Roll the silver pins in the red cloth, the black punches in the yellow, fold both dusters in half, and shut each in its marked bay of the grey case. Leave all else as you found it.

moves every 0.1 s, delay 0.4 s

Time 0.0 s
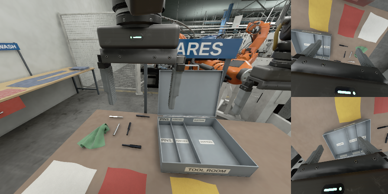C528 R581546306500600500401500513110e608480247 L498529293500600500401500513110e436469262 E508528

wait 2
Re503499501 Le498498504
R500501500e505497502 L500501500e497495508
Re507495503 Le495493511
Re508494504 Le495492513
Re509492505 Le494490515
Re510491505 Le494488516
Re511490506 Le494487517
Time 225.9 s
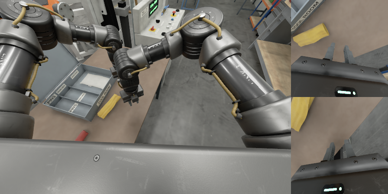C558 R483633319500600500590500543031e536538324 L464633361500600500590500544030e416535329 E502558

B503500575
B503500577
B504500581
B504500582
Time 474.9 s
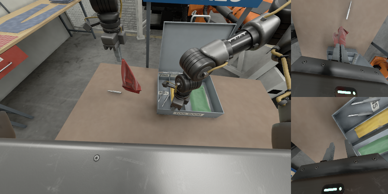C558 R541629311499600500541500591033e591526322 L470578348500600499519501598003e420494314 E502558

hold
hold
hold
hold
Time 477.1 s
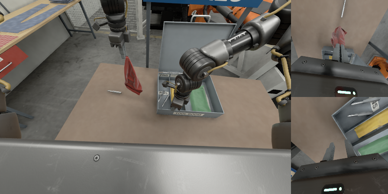C558 R541629311499600500541500591033e591526322 L474584363500600498519502598003e431501319 E502558

L504523514
L502523510
L501523507
L501525503e502513505
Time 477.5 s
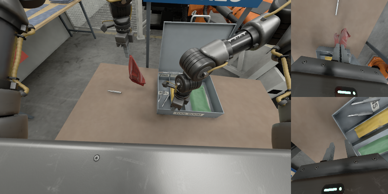C558 R541629311499600500541500591033e591526322 L477592373500600499519501598003e439508324 E502558

L500526499
L499526493
L498525486
L496523482
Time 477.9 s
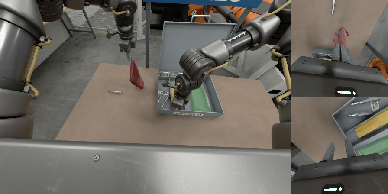C558 R541629311499600500541500591033e591526322 L477602376500600499519501598003e441515327 E502558

L496521479
L496521478
L496521478
L496521478
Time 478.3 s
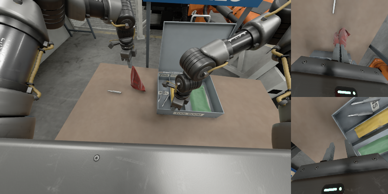C558 R541629311499600500541500591033e591526322 L477613371500600499519501598003e437520328 E502558

L496522479
L496521479
L496521478e493509502
L496520477
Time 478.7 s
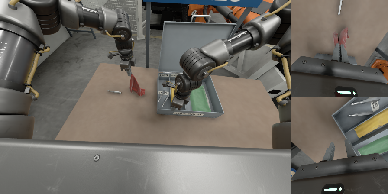C558 R541629311499600500541500591033e591526322 L475622362500600499519501598003e430524330 E502558

L496521477
L496520477
L495519477
L495519477
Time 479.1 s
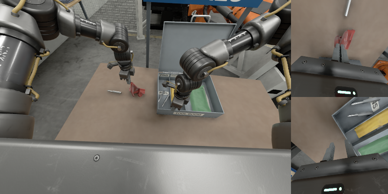C558 R541629311499600500541500591033e591526322 L473631353500600499519501598003e426528330 E502558

L495519477
L496519476
L496518476e499510501
L496518476e500512501
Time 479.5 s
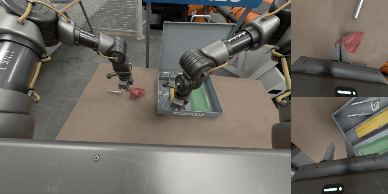C558 R541629311499600500541500591033e591526322 L471639343500600499519501598003e423534331 E502558

L496518476e496521501
L495518476e491525501
L495518475e495525501
L495516476
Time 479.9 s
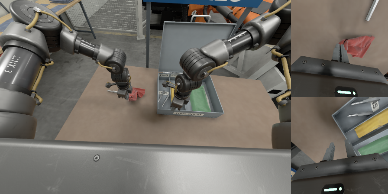C558 R541629311499600500541500591033e591525322 L470647333500600499519501598003e422539332 E502558

L496514477
L497512479
L497511479
L497510479
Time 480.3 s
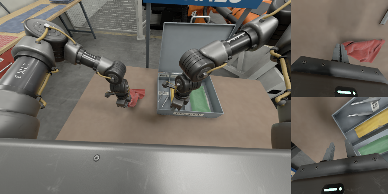C558 R541631311499600500541500591033e591527322 L468656323500600499519501598003e419550332 E502558

L497510479
L496510478
L496510478
L497509479e499521498
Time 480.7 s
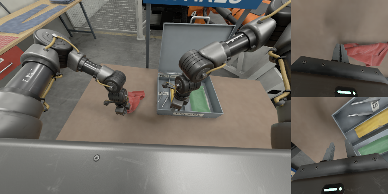C558 R541631311499600500541500591033e591527322 L466661314500600499519501598003e419556332 E502558

L497509480e500522497
L498506487
hold
hold
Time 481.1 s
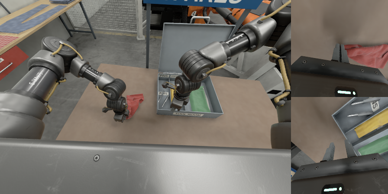C558 R541630311499600500541500591033e591527322 L465665305500600499519501598003e420562331 E502558

hold
hold
R497499504500507499500 L499501500500500500506
R495498507500515499500 L498501500500500500510
R494498509500518500500
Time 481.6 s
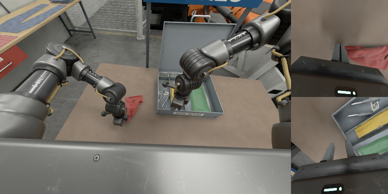C558 R541629311499600500541500591033e591526322 L464665302500600499519501598003e420565331 E502558

R495499509500518500500 L499500499500500500507
R495499509500518500500e497497501 L499499499
R495498509500518500500e495496500 L498498499500500500504
R495498510500518500500e496497500 L497496500
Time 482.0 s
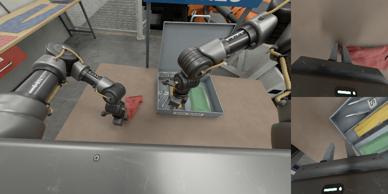C558 R539629313500600500556500583033e590526322 L464666302500600499519501598013e419565331 E502558

R494498509500518500497 L497493500
R494498509500518500500 L497491501
R495499509500518500500 L498490501
R496499509500518500500 L498490502
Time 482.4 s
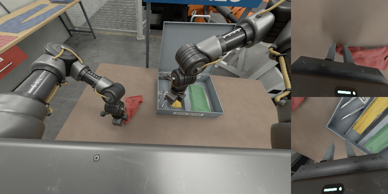C558 R537628317500600500576500565033e588525322 L463665302500600499519501598024e418564331 E502558

R495498509500518500500 L498489504500500501503
R494499509500518500500 L498489506
R494499509500518500500 L499490507500501500500
R494500508500518500500 L501493512
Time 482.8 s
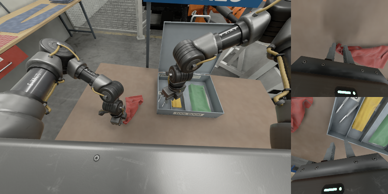C558 R535628321500600500590500543030e586525323 L462661302500600499519501598024e417561331 E502558

R494501508500518500500 L504495517500501500500
R495502508500518499500 L506496520500501500500
R495502509500518500500 L506496521500502500500
R494503508500518500500e494502502 L506497521
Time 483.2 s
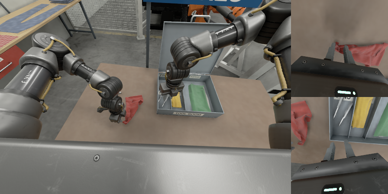C558 R532627325500600500598500518030e585526323 L462657306500600499520501598027e416556331 E502558

R494503508500518500500 L506497521501501500500
R494502508501518500500 L506497521501501500500
R494503507500518500500 L505497521500502500500
R494503508500518500500 L506497520500502500500
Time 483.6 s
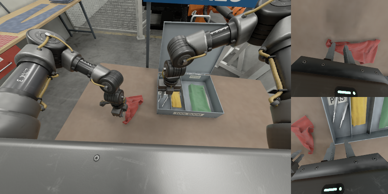C558 R530628329500600499600500491030e583528324 L464655314500600499522501598027e415553331 E502558

R494503508500517500500 L506498520e506495501
R494503508500518500500 L505499520501501500500e507494502
R495503507500518500500 L505499520500502500500
R495503507501518500500 L505500519
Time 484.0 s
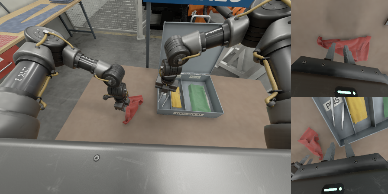C558 R528630332500600499594499465030e580530325 L467654323500600499524501597027e416552331 E502558

R494503508501518500500 L505501518501501500500
R494503508500518500500 L505503515501501500500
R494502508500517500500 L504505512500502500500
R494503508500518500500 L504506511
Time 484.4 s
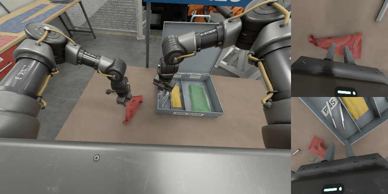C558 R525631335500600500581500442030e578533326 L469654332500600499526501597027e419550332 E502558

R494503508500518500500e492502501 L503506511500501500500
R494503508500518500500e492502501 L504506512
R494502508500518500500 L504506512501501500500
R495503507500518500500 L504506511501502500500
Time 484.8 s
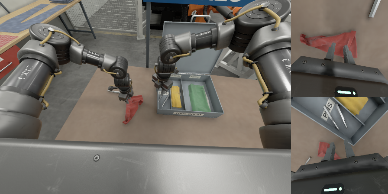C558 R523632339500600500563500422030e576536327 L471656337499600500528501596027e421551332 E502558

R495503508500518500500 L504506511
R494503508500517500500 L504506511500501500500
R494503507500516499500 L503506510500501500500
R496502505501511499500 L502504507
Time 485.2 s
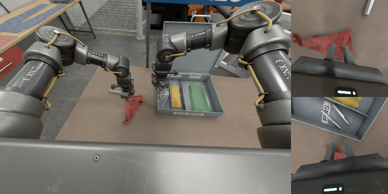C558 R520633342500600499540499408030e573537327 L472658342499600500530500595027e424553333 E502558

hold
hold
hold
hold
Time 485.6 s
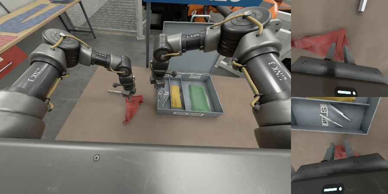C558 R518634345501600499519499402030e570540328 L474661346499600500531500595027e426555333 E502558

L500504499
L501508498
L501511497499500499500
L501510498
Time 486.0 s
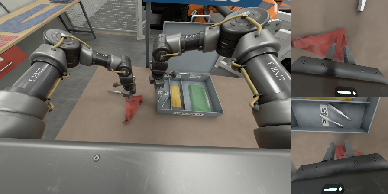C558 R518634345501600500519500402030e570540328 L474661346499600500531500595027e426555333 E502558

L501508498
L501506499
L500506500
L500505500
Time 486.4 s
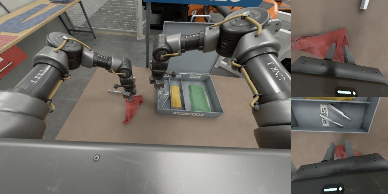C558 R518634345501600500519500402030e570540328 L474664345500600499531501595027e427558333 E502558

L500503500
hold
hold
hold
